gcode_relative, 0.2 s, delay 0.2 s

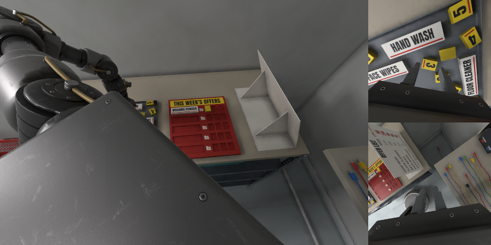R 624 -274 470, 23 19 -96, 47 -88 -6, 20. L 241 586 50, 0 0 -100, 29 -96 0, 48. Base. Head 44 58. Camera 100 48 720, 38 37 -85, 70 -72 0

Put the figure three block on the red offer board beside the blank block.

G4 P0
